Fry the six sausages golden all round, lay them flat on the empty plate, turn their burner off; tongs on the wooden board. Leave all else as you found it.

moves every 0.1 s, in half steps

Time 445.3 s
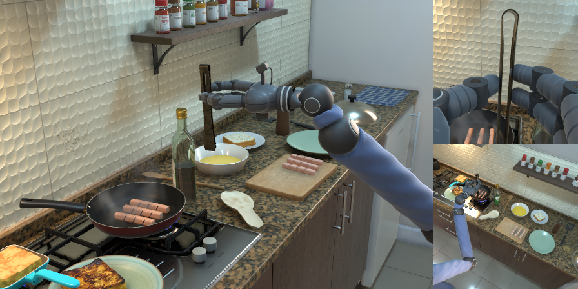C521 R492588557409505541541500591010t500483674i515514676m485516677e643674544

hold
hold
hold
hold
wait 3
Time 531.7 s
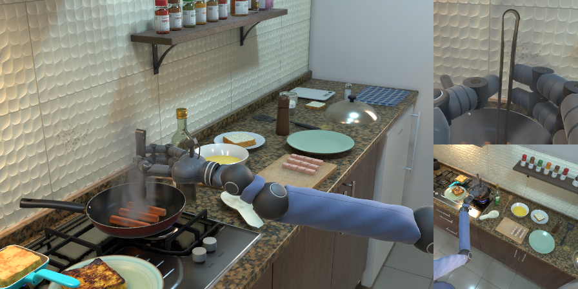C521 R449629560409494542542500591010t500483674i515514676m485515677e631671534

R508442503
R516452502e498490516
R527464494500500498500e508498515
R550454487499500496500e520508513
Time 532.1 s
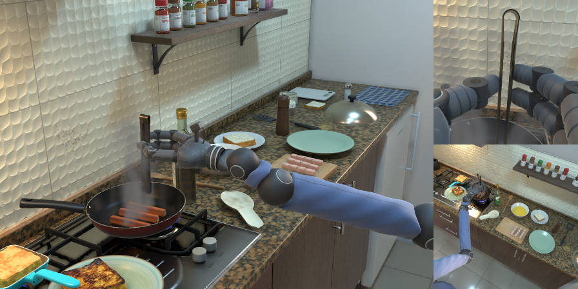C521 R453620560409496542542500591010t500483674i515514676m485515677e631670537

R569438479499502496500e525512511
R580428477497502495500e526510514
R582424477497502495500e522506513
R584424477499502496500e518504513
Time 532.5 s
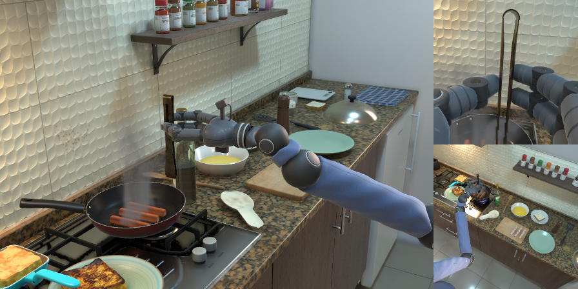C521 R470605556410500543543500590010t500483674i515514676m485515677e637672539

R582426475499502494500e512502512
R580428477497500494500e507498511
R576430478497502495500e501494510
R557446484498502498500e497494510
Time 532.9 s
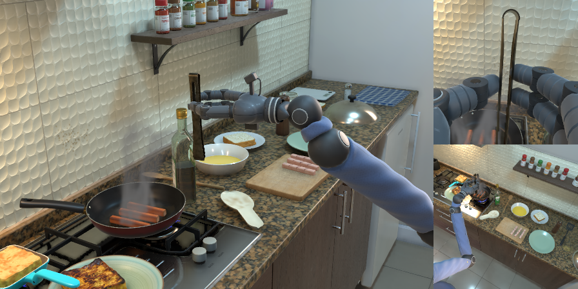C521 R486593552410504543543500590010t500483674i515514676m485515677e639672542

R536464487
R517482492500502498500
hold
R501496496500500500500
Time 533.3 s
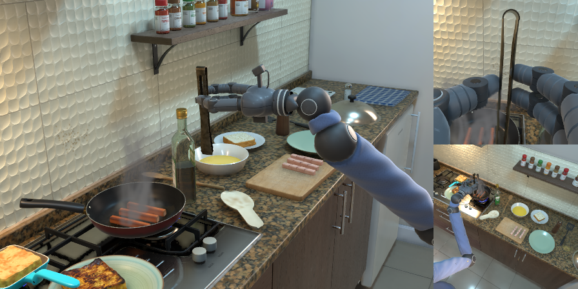C521 R490589551410506544544500590010t500483674i515514676m485515677e638671543

hold
hold
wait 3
R501496494
hold
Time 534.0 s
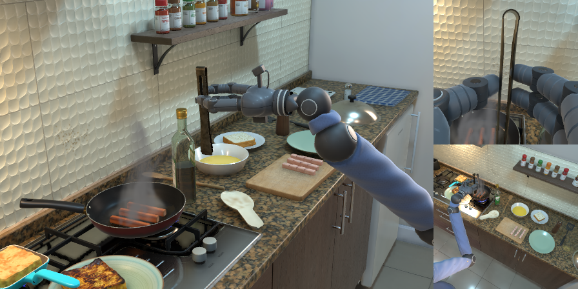C521 R490589551410505543543500590010t500483674i515514676m485515677e638671543

hold
hold
hold
hold
hold
hold
hold
hold
hold
hold
hold
hold
hold
hold
hold
hold
hold
hold
hold
hold
hold
hold
Ri500485494
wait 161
Rt500520490
hold
hold
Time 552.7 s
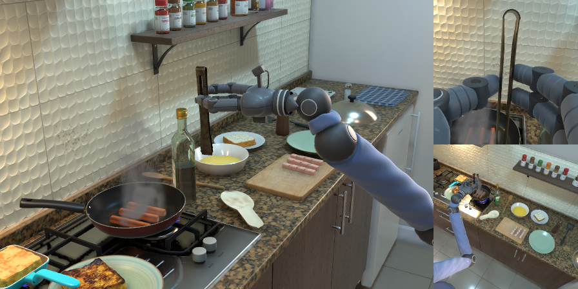C521 R490589551410505543543500590010t500483674i515515676m485515677e638671543

hold
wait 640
R492506499
R481516503502500502500
R462532509501502504500e507506495
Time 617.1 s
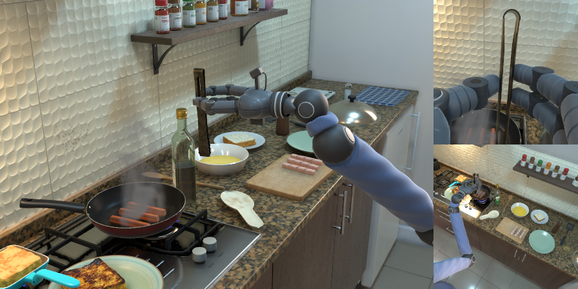C521 R489590551410505543543500590010t500483674i515515676m485515677e638672542

R448548513503502505500e505504495
R440556514503502505500e501504492
R435562515503500506500e497504490
R435560515503500506500e493502489
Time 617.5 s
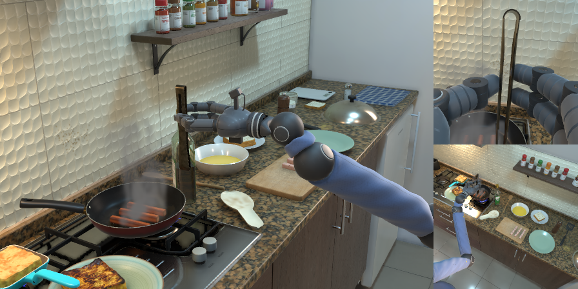C521 R475602555411501545545500589010t500483674i515515676m485515677e638673540

R435562515503500506500e487498490
R435558515503500506500e481494489
R433562515503500505500e476492487
R437560516501502504500e473490488
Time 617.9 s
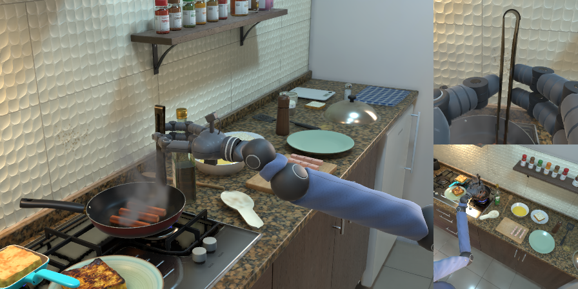C521 R462614559411496545545500589010t500483674i515515676m485515677e634672537

R443556514501502504500
R458546512502500502500
R473536508
R489528505
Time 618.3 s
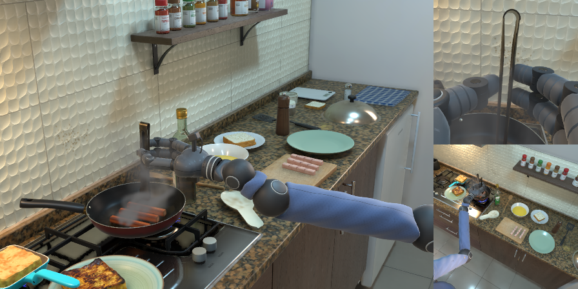C521 R450627563412494546546500589010t500483674i515515676m485515677e630671535

R498522500
R501516496
R501506496
hold
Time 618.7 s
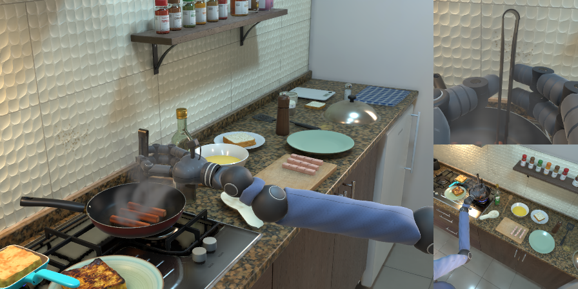C521 R450631563411494546546500589010t500483674i515515676m485516677e631671534

R502500500
R505500505
R507500507e504496513
R509500509
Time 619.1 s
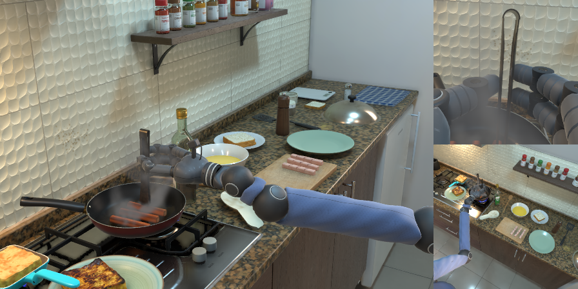C521 R450632565411494546546500589010t500483674i515515676m485516677e631671535

R509502511
R509502511
R509496509
R507482507
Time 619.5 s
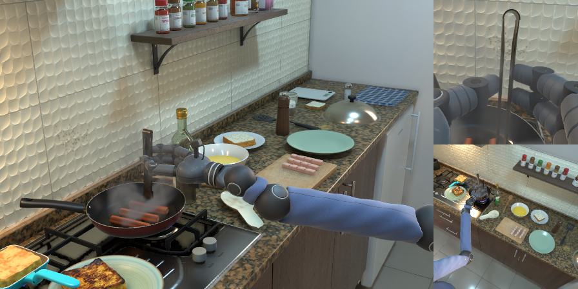C521 R452633568411494546546500589010t500483674i515515676m485516677e633672537

R506470501
R506466483500498500500
R507472461500496500500e498500498
R510482443500496500500e501506490
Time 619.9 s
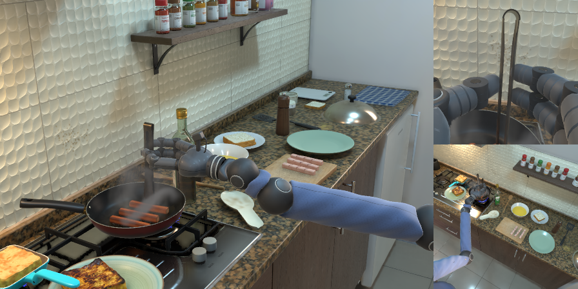C521 R453627565411494545545500589010t500483674i515515676m485516677e633671537

R511490437502496502500e502510484
R506494456
R502496484500498500500
hold
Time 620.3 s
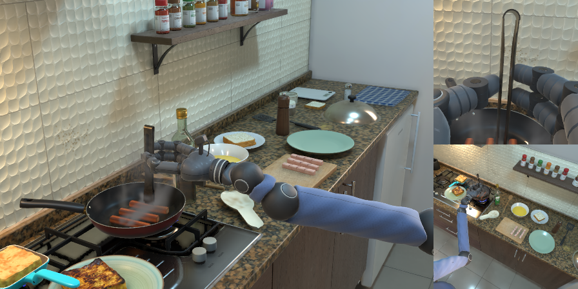C521 R454626556410494543543500590010t500483674i515515676m485516677e634673535

hold
hold
hold
R489500492
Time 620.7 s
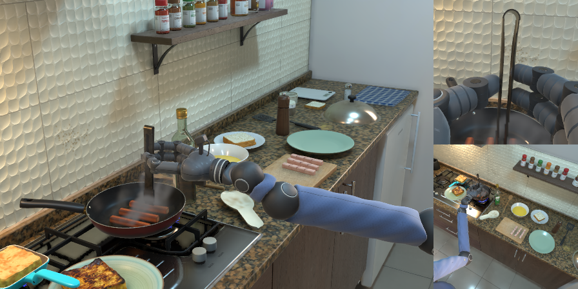C521 R454626556410494542543500591010t500483674i515515676m485516677e634673535

R475502489
R466502485
R464504483
R478512487
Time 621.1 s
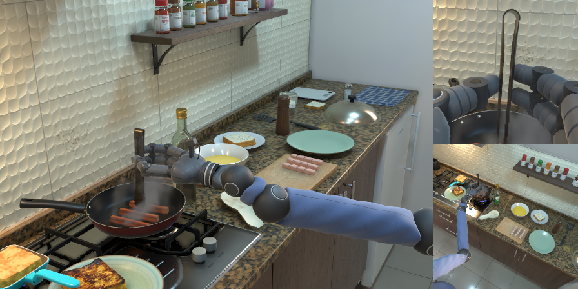C521 R447628554410494542543500591010t500483674i515515676m485516677e629671531

R495518493
R502516498t500519491i500484493
R502506498
R502502498
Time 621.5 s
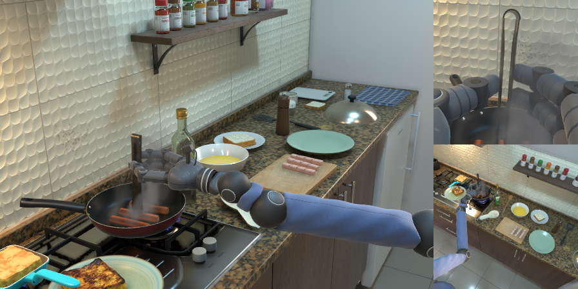C521 R447631554410493542543500590010t500483674i515515676m485516677e629672530

R502500498
R503500505e501496510
R507500509e502496512
R509502511e505498511
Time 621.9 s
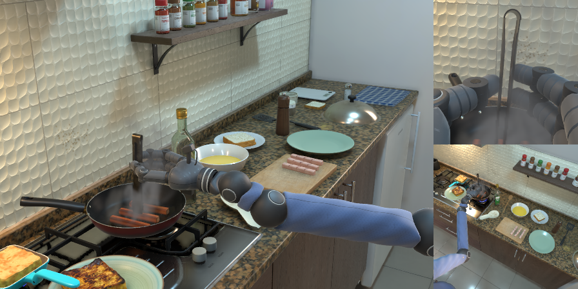C521 R447631555410494542543500590010t500483674i515515676m485515677e629671531

R509504511e505500509
R509504511e505500509
R507502511e505500509
R505484507e499496510
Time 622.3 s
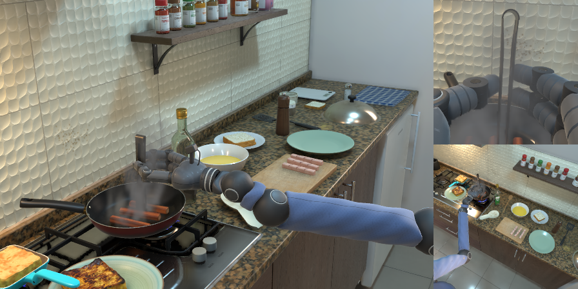C521 R449633558410494542543500590010t500483674i515514676m485516677e631672533

R506468501e493492507
R507466481500502500500e489494494
R506472456
R505482436500504500500
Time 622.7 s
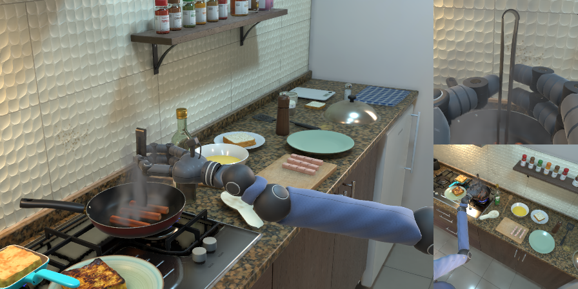C521 R450627554410494543543500590010t500483674i515514676m485516677e630671532

R505490432
R504496454
R504496482
R502496498
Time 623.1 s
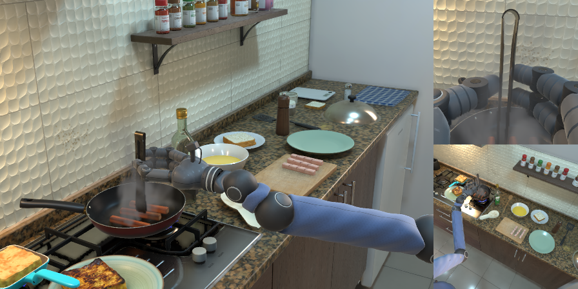C521 R450627545411494545545500590010t500483674i515514676m485516677e629673526

hold
hold
hold
R489498492e488490502
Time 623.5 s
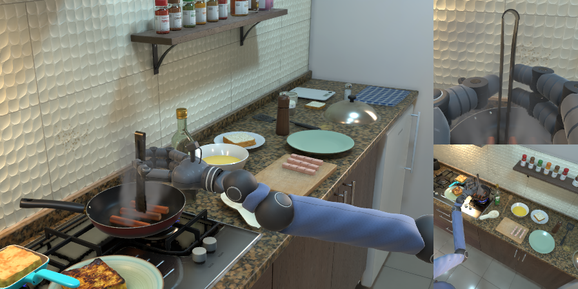C521 R450627545411494544545500590010t500483674i515514676m485516677e628673526

R475500489
R461502487
R459508486502500500500
R475514490
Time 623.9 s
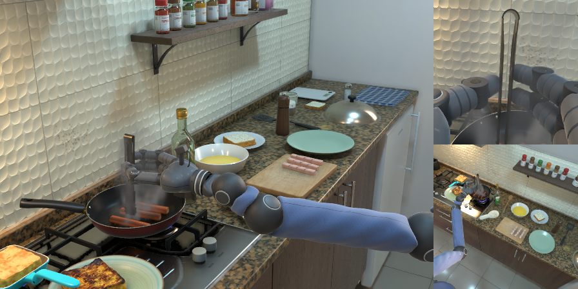C521 R443628543411493544545500590010t500483674i515514676m485516677e623670523

R495518495
R505514497
R503506496
R500502498
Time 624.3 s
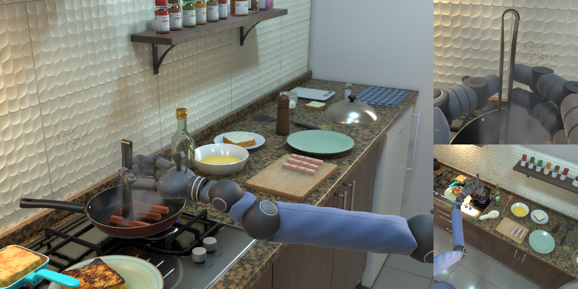C521 R442631543411493545545500589010t500483674i515514676m485516677e623670522

R502500500
R503500505
R507500509e502498512
R509500511e504500515
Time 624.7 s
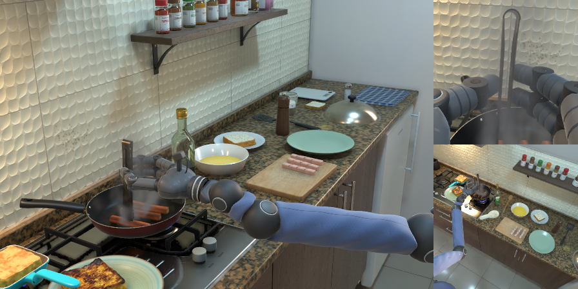C521 R442631544411493544545500590010t500483674i515515676m485516677e623670523

R509502511e504500513
R509504511
R509502511
R507484507
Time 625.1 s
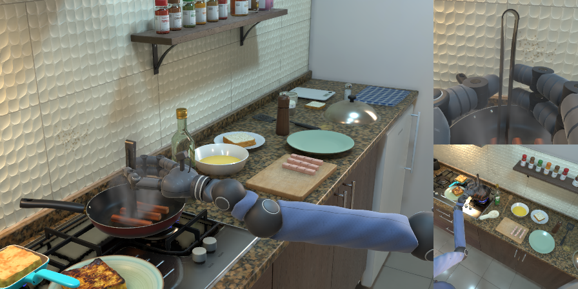C521 R444633548411493544545499590010t500483674i515514676m485516677e625671526

R505466505
R507450505
R509444507e490486517
R515454506
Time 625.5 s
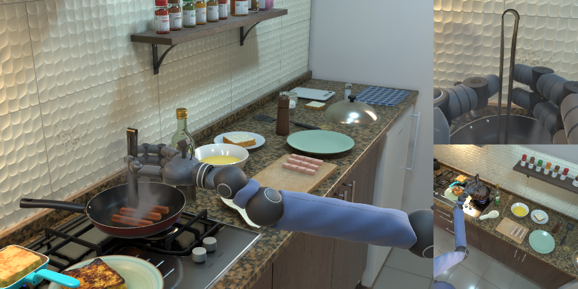C521 R445624549411493544545500590010t500483674i515514676m485516677e624669528

R524468503498500498500
R544466502
R563448501498500498500e527510522
R574440502499500496500e530510528
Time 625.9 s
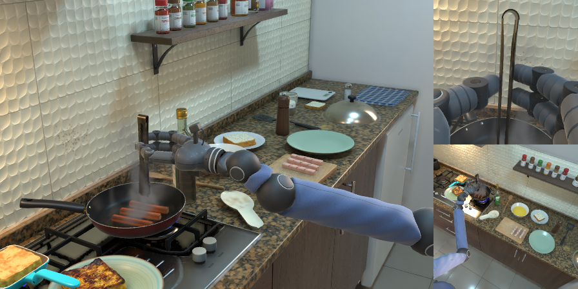C521 R454616551411496544544500590010t500483674i515514676m485516677e629671531

R578438503499500496500e531508526
R580438503499500496500e529508524
R580436503499500496500m500483492e527504524
R580438505497502495500e523502523
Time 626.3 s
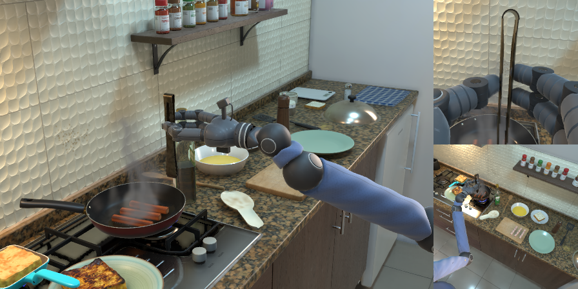C521 R471603552410500544544500590010t500483674i515514676m485516677e636673537

R580438503497502495500e519500523
R576440503499500496500e515498522
R568444501499500496500e511496522
R550458501
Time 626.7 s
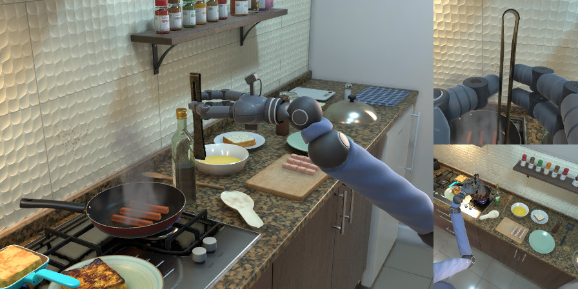C521 R488591553410504544544500590009t500483674i515514676m485516677e639673542

R530474500500502498500
R514486498
R505492497500500500500
hold
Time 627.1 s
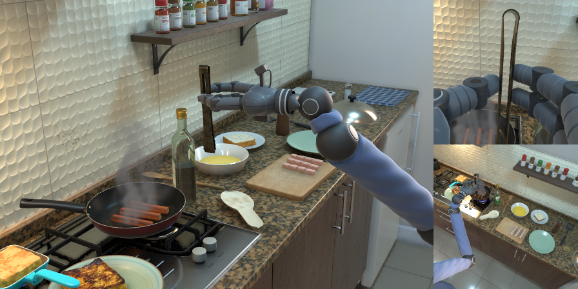C521 R492588553410505544544500590009t500483674i515514676m485516677e639672543

hold
hold
hold
hold
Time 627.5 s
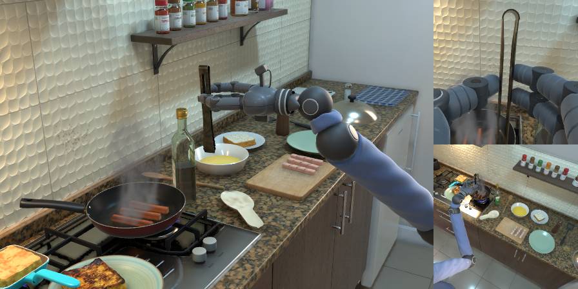C521 R492588554410505544544500590009t500483674i515514676m485516677e640672543

hold
hold
hold
hold
hold
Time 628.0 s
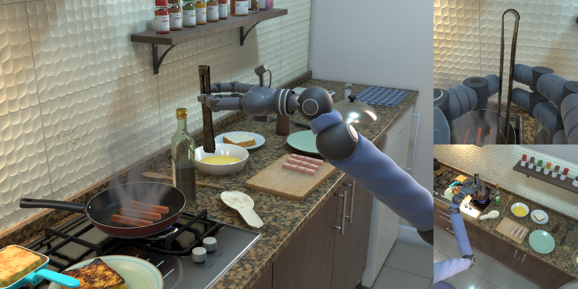C521 R492588554410505544544500590009t500483674i515514676m485516677e640672543

hold
hold
hold
hold
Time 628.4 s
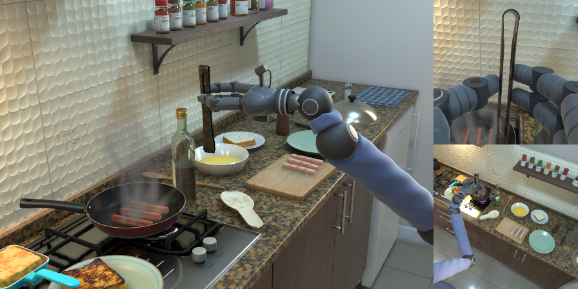C521 R492588554410505544544500590009t500483674i515514676m485516677e640672543

hold
hold
hold
hold
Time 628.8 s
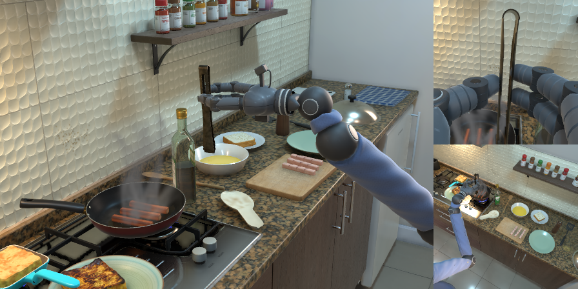C521 R492588554410505544544500590009t500483674i515514676m485516677e639672543

hold
hold
hold
hold
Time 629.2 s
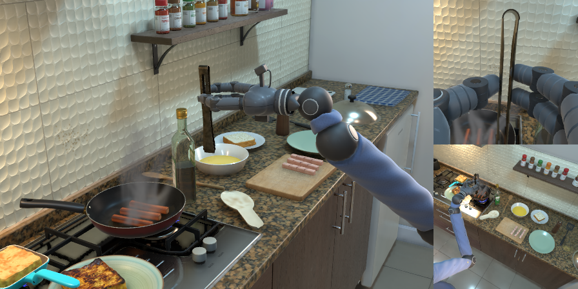C521 R492588554410505544544500590009t500483674i515514676m485516677e640672543

hold
hold
hold
hold
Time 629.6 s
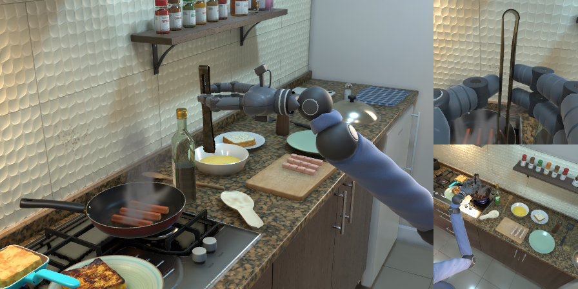C521 R492588554410505544544500590009t500483674i515514676m485516677e640672543

hold
hold
hold
hold
hold
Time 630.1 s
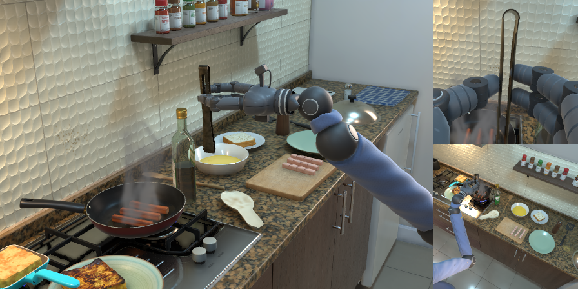C521 R492588554410505544544500590009t500483674i515514676m485516677e640672543

hold
hold
hold
hold
